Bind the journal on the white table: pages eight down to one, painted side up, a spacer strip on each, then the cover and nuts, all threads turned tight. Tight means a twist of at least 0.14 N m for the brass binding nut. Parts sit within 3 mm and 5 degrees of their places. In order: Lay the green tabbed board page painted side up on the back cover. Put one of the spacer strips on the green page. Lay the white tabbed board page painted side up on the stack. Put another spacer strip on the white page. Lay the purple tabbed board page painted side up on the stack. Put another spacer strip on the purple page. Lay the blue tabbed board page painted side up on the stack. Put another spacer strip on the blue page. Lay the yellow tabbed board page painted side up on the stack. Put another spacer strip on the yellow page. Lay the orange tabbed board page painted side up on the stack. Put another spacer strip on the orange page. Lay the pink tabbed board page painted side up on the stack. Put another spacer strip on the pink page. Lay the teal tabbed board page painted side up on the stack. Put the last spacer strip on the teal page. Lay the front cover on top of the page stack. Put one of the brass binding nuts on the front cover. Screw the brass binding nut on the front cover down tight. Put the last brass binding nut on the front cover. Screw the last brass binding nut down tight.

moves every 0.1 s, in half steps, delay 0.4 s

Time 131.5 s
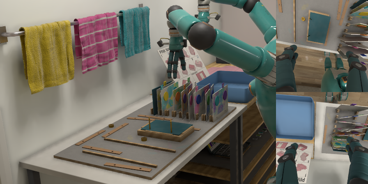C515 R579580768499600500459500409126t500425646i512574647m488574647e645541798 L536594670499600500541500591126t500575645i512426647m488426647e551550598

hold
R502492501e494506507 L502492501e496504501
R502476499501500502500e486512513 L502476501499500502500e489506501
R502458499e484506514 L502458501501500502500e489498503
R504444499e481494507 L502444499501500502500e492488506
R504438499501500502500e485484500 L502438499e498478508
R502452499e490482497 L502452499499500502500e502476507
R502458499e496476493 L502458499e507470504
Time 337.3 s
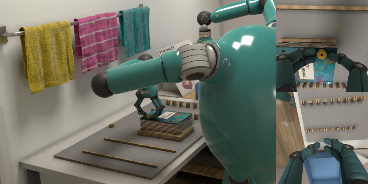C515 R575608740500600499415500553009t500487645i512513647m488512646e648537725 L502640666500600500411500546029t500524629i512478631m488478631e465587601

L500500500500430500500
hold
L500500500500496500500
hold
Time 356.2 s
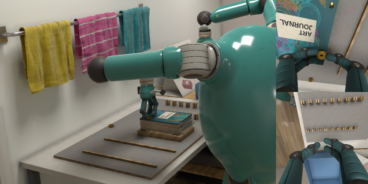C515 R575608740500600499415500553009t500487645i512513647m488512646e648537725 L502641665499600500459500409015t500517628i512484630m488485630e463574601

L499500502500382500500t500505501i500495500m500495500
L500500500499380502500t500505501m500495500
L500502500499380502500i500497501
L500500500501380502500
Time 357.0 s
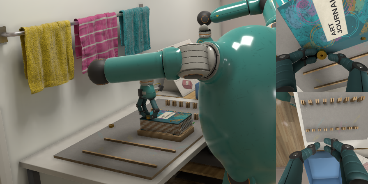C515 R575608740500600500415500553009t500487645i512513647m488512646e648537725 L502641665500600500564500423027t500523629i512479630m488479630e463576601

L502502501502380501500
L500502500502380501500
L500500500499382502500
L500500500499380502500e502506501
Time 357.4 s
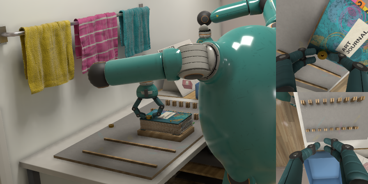C515 R575608740500600499415500553009t500487645i512513647m488512646e648537725 L502641665499600500599501512028t500524629i512478630m488478630e463579601

L500500500499380502500
L500500500500382500500
L500502500502380501500
L500500500501380502500
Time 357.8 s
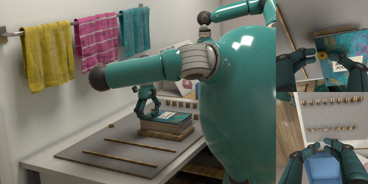C515 R575608740500600499415500553009t500487645i512513647m488512646e648537725 L502641665500600500562500578028t500524629i512478630m488478630e463581601

L502500501499380502500
L501500502500380500500
L500502500500380500500
L500500500501380502500
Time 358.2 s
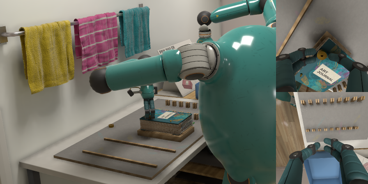C515 R575608740500600499415500553009t500487645i512513647m488512646e648537725 L502641665500600500479500598028t500524629i512478630m488478630e464583600

L500500500501380502500
L500500500500382500500
L500500500500380500500
L500500500500388500500
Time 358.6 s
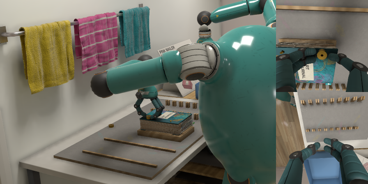C515 R575608740500600499415500553009t500487645i512513647m488512646e648537725 L502641665500600500406500535028t500524629i512478630m488478630e465588600

L500500500502430501500
hold
L500500500500496500500
hold
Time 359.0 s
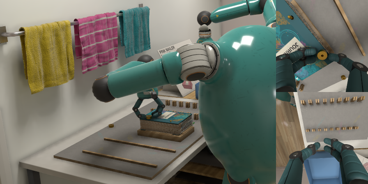C515 R575608740500600499415500553009t500487645i512513647m488512646e648537725 L502641665500600500409500459028t500524629i512478630m488478630e466591600

hold
Lt500494500i500504500m500504500
L498498499t500488500i500511500m500511500
Lt500497499i500501499m500501499
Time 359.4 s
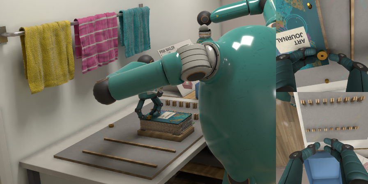C515 R575608740500600499415500553009t500487645i512513647m488512646e648537725 L502641665500600500426500433028t500524629i512478630m488478630e466593599

Lt500497498i500501499m500501499
Lt500496496i500502497m500501498
L502500501500508500500
L502500501500546500500t500496498i500503499
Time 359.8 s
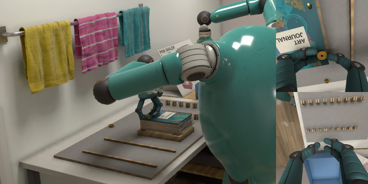C515 R575608740500600499415500553009t500487645i512513647m488512646e648537725 L502641664500600500426500433018t500518630i512483631m488483630e466593599

L502500501500588500500t500496499m500502500
L500500500498610499500i500503500
L500502500498612499500t500496499m500503499e493476502
L501502498500612500500t500495498i500503499m500504498
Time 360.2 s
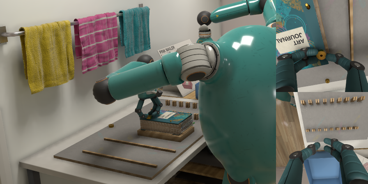C515 R575608740500600499415500553009t500487645i512513647m488512646e648537725 L502641664500600500422500437016t500517628i512483629m488484629e466592599

L501502498501614498500t500494498i500504499m500505498
L501502498499614498500
L501504498498612499500t500493497i500505498m500506498
L501504498498612499500
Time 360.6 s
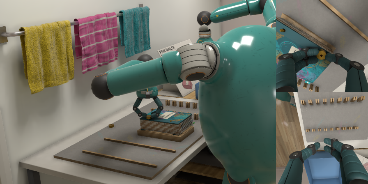C515 R575608740500600499415500553009t500487645i512513647m488512646e648537725 L502640665499600500402499522015t500516628i512484629m488484629e465587600

L501504496498614499500
L499504496500614500500
L499504496501612498500
L499504496498612499500
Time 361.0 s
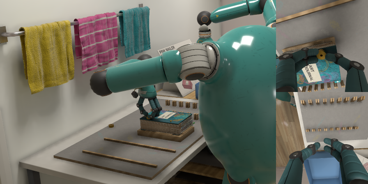C515 R575608740500600499415500553009t500487645i512513647m488512646e648537725 L502640665500600500442500581015t500516628i512485630m488484630e464585600

L499504496498614499500
L497504497498614499500
L497504497498612499500
L497504497500612500500
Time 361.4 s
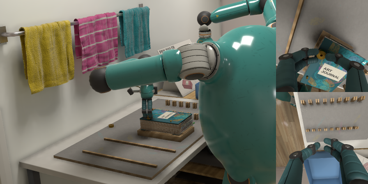C515 R575608740500600499415500553009t500487645i512513647m488512646e648537725 L502640665500600500522500598015t500516628i512485630m488484630e464582600

L497504497501612498500
L495504496498614499500
L495504496498614499500e498484501
L494504498500612500500
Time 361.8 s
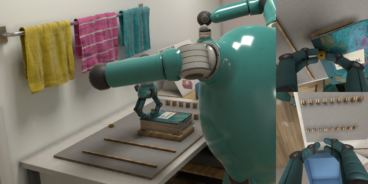C515 R575608740500600499415500553009t500487645i512513647m488512646e648537725 L502640665500600500587500549015t500516628i512485630m488484630e463580601

L494504498500612500500
L496504501500612500500
L498504501499610498500
L501502502499584498500
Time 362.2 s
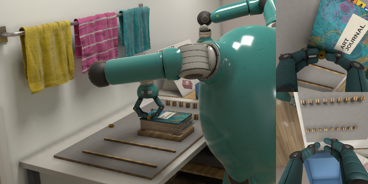C515 R575608740500600499415500553009t500487645i512513647m488512646e648537725 L502641665500600500595500467015t500516628i512484630m488484630e463577601

L501502502500554500500i500510496m500501500
L504502501500542500500
L502500501500484500500
Lt500494498m500498501
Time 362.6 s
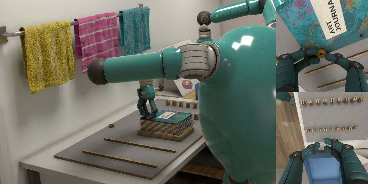C515 R574608740500600499415500553009t500487645i512513647m488512646e648537725 L501641664500600499543500410013t500515628i512481631m488489628e463575601

Li500512494
hold
hold
L503504505500488500500t500497499i500506497
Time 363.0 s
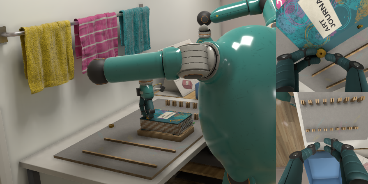C515 R574608740500600499415500553009t500487645i512513647m488512646e648537725 L501641664500600499536500407013t500515628i512481631m488489628e463575601

L504504507501474498500t500501500i500501500m500500499
L504506507502454499500t500502500i500498500m500498500
L505504505502434501500t500503500i500496501m500497500
L503504503499426502500t500503500i500494501m500495501
L503502503500428500500t500505500i500495500m500491501
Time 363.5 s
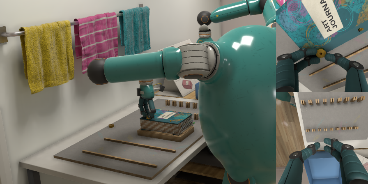C515 R575608740500600500415500553009t500487645i512513647m488512646e648537725 L501641664500600499540499408013t500515628i512481631m488489629e463575601

L501500502500454500500t500506501i500499500m500490502
Lt500505501i500501499
Lt500502501m500497501
hold
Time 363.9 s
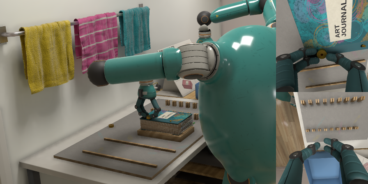C515 R575608740500600499415500553009t500487645i512513647m488512646e648538725 L502641665500600500574500433019t500519628i512478631m488486628e463577601

Lt500493500i500505499m500504500
Li500505500
Li500505500m500504501
Lt500502500i500505500m500504500
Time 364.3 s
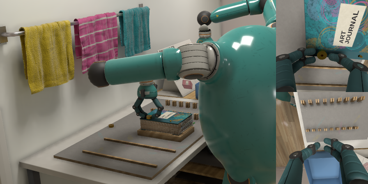C515 R575608740500600499415500553009t500487645i512513647m488512646e648537725 L502641665500600500586499449030t500524629i512477631m488477630e463577601

Li500505500m500505500
Li500505500m500505500
Li500505500m500505500
Li500500499m500505500
